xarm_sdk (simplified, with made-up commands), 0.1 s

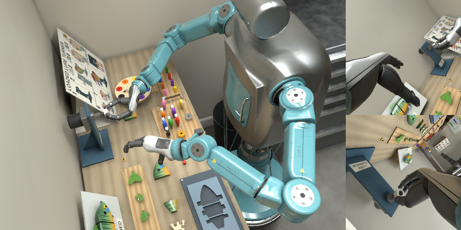R 617 -90 201, 100 1 2, -1 98 -18, 20, tips 16 28 124, 24 63 125, 6 63 126. L 535 186 264, 45 -25 -86, -74 43 -51, 96, tips 15 12 123, 21 -106 124, 4 -106 125. Base. Camera 550 783 1182, -13 -61 -78, -95 29 -8
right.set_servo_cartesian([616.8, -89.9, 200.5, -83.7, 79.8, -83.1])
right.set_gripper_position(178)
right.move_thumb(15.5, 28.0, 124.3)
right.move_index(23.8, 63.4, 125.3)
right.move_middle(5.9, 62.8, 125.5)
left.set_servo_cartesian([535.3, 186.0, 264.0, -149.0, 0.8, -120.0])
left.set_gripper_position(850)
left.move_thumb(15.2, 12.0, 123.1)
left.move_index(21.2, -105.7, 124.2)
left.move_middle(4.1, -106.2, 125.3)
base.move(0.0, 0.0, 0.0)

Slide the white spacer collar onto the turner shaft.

right.set_servo_cartesian([622.6, -89.6, 200.5, -83.9, 79.8, -83.3])
right.set_gripper_position(50)
right.move_thumb(16.5, 40.8, 121.2)
right.move_index(22.7, 57.0, 123.4)
right.move_middle(6.5, 56.4, 122.4)
